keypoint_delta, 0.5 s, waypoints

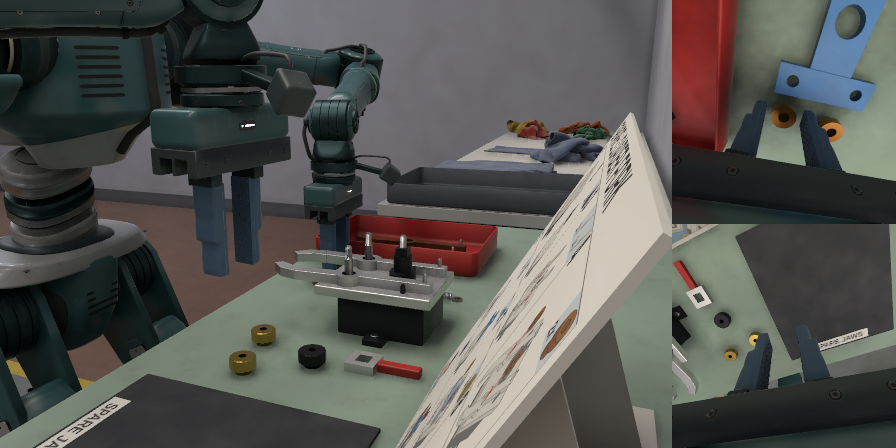R -89 142 481, 0 100 1, -54 0 -84, 27. L -5 272 890, 0 100 0, -41 0 -91, 36. Base. Camera 294, 0 24 97, 100 2 0

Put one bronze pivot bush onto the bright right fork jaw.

R500500500 L500496500509501520491501479 B500500500
